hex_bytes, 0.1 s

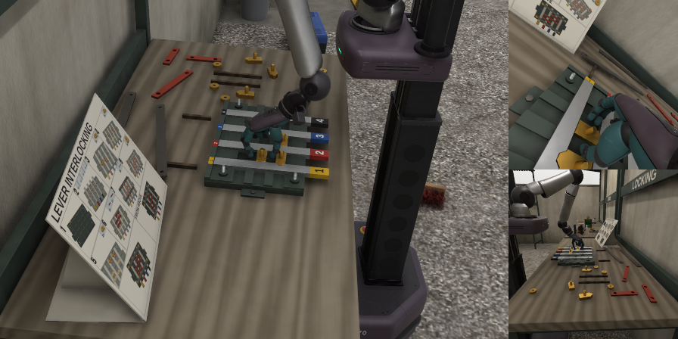R 66 908 1280, -1 100 0, -99 -1 14, 40, tips 15 18 124, 23 74 125, 6 73 125, -10 41 62, -22 40 57. Base. Camera 951, 3 60 80, 100 -5 0

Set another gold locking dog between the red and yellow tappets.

7508357768067FE71D9797FF8267FD800800800800800800800800800800800800800800800
